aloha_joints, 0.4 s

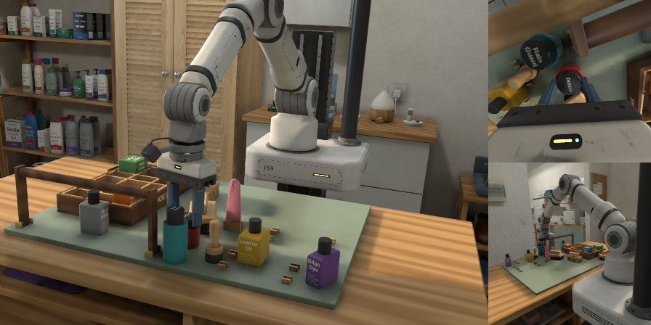R joints 6 48 78 0 54 10, 698 -63 69, -1 0 -100, -27 -96 0, 47. Torso joints 527. Base. Camera 1525 320 440, -92 -30 -27, -32 95 5
[0.098, 0.830, 1.368, -0.001, 0.949, 0.172, 0.43, 0.527, 0.000, 0.000, 0.000]

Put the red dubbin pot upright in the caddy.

[0.098, 0.795, 1.361, -0.001, 0.991, 0.171, 0.39, 0.527, 0.000, 0.000, 0.000]
